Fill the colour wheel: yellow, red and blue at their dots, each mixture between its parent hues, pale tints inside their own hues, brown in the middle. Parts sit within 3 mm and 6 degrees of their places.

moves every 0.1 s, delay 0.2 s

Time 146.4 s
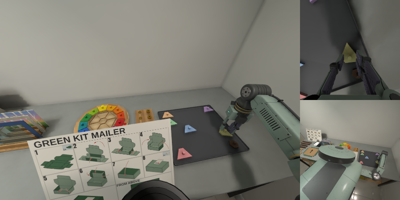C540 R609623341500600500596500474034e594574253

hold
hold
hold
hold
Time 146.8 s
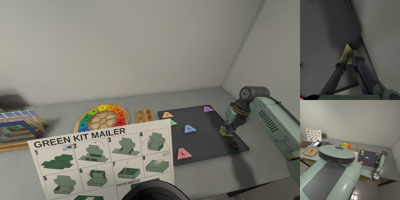C540 R609625341500600500596500473012e594576253

hold
R499490500
R499479501500502500500
R496472501500506500500e499483503
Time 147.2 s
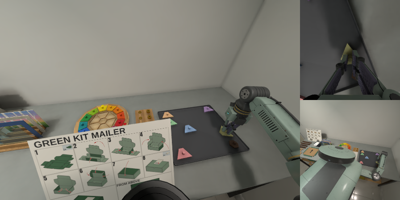C540 R609625341500600500596500473011e594576253

R494473501500512500500e499484503
R495482501500529500500e499489502
R498493500500546501500e499493499
R500500500500554501500e499495498
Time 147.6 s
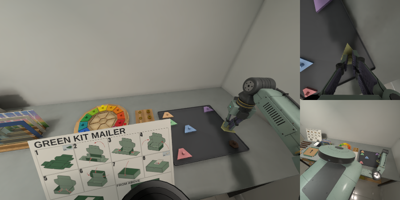C540 R608615342501600500594499465011e594570254

R500500500500556500500
R500500500500556500500
R500500500500556500500e500497500
R500501500500557500500
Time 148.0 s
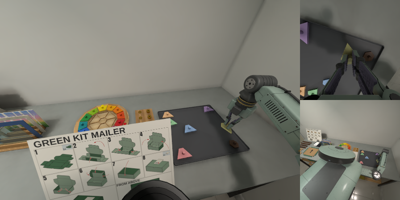C540 R607613342500600500546500411011e593567254

R500500500500556500500e499493498
R500500500500557500500
R500499500500557500500e499494499
R500500500500556500500
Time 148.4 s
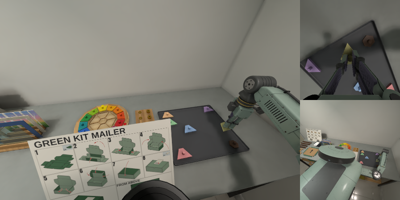C540 R607613342500600500457500410011e593566254

R500500500500555500500e499494499
R500500500500556500500
R497499500500555500500e499493498
R483496503500540500500
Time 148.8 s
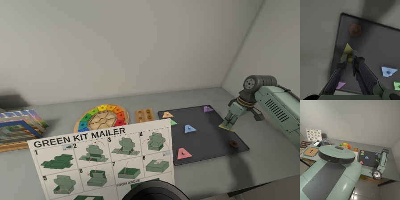C540 R607613342500600500405500469011e593564254

R466492506500526500500
R454492508500519500500e498491504
R449495508500519500500e497488506
R446498509500520501500e497490510
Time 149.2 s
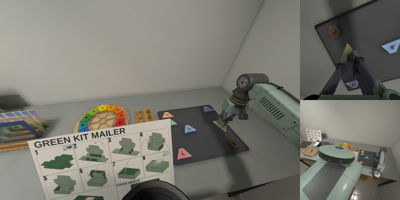C540 R598611343500600500402500521011e592562254

R446499509500520501500e497492513
R447498509500519501500e496490516
R447498509500519501500
R446499510500520501500
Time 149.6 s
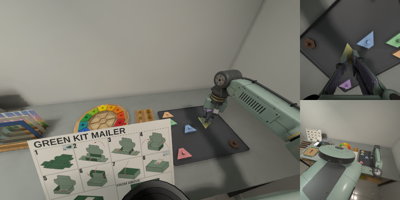C540 R576610347501600500412501548011e591557258

R446499509500520500500e493489524
R446499509500519500500e491487526
R446499509501519501500e489486526
R446500509501520501500
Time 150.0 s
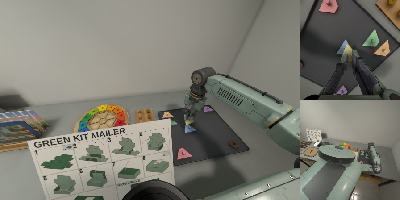C540 R553609351501600499429501570011e589553267

R446500509500520501500e488497533
R446500510500520501500e487505538
R446500510500520501500
R446500509500520500500
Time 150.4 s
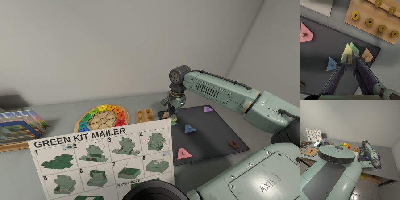C540 R530609355500600500451500587011e584548279

R446500509500520500500e479504539
R446501509501520500500e477507539
R447501509501520501500e473500536
R447501509500519501500e469492533
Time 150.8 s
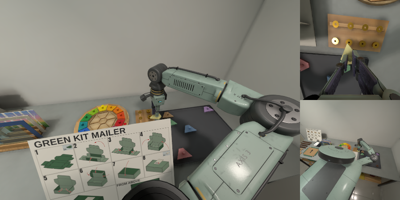C540 R511609358501600499475501597011e576548296

R446501509500520501500
R446501509501520500500
R448501509501518500500
R447501509500515501500e459494527
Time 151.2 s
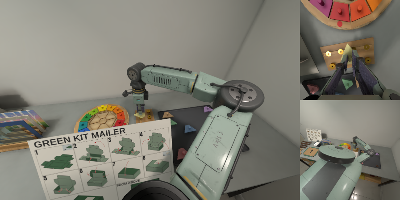C540 R485610362500600499507501600011e562547311

R445502509500511501500e452483522
R445502509501507500500e445466512
R444502509501505500500e438461506
R445501509e441474506
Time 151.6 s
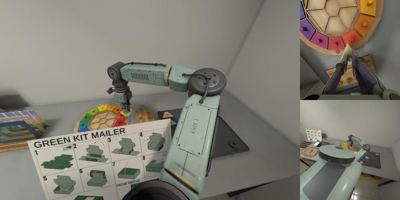C540 R462611366500600499526501596011e544543322

R449501509501501501500e448488507
R468501506e469496504
hold
hold
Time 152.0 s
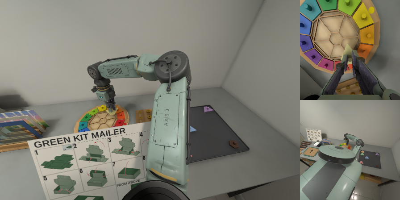C540 R440611370501600499530500595011e519532326

hold
hold
hold
R478502504e477501504
R458505507500501500500e457504507
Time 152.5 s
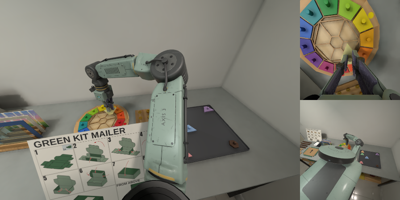C540 R439611370500600500530500595011e516532326

R455509506e454504505
R471511505501501500500e468503502
R486507503e484501500
hold
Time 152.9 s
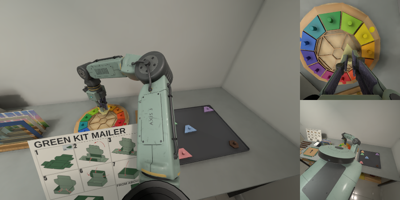C540 R427614372501600499531500595011e503533328

hold
hold
R499511500
R498520500e496507503
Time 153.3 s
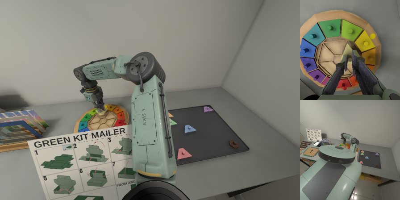C540 R423615373500600500531500595011e499534328

R499521500e495505502
R499513500e497502501
R500506500e499501501
hold
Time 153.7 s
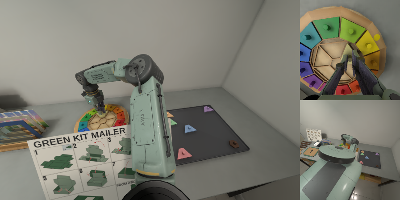C540 R423622373500600500531500595011e498535329

hold
R500501500500500500510
R500501500500500500509
hold
hold
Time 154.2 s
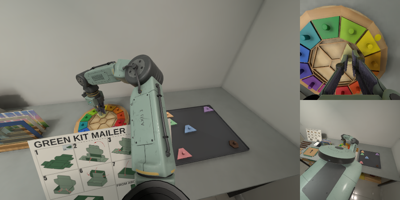C540 R422623373500600500531500595011e497536329

R501500500
hold
R501493500500500500514
R503480500500501500500
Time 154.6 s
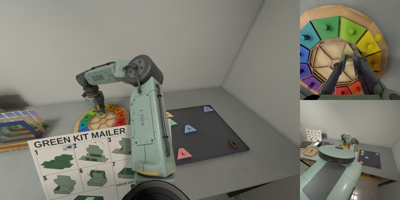C540 R422623373500600500531500595020e497536329

R513473500
R530476500e531492496
R544484500499501500500e545497497
R551491501499502500500e548498495
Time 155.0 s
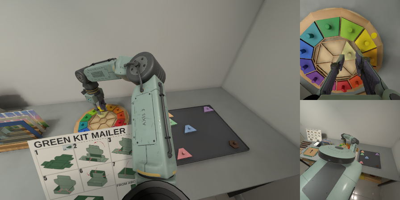C540 R424618373500600500532500595031e500533328

R552496500499502500500e547499492
R553498500500503500500e549506492
R554499500e552515493
R555499500e553523494
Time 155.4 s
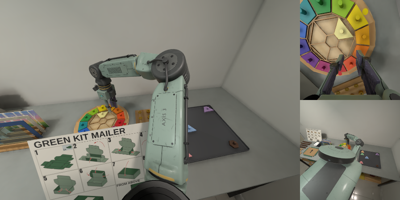C540 R445612373500600500534500594034e519531325

R552500500499498499500e550530494
R551501501499495499500e546534493
R551501501499490499500e542526487
R548501500500485500500e535515483
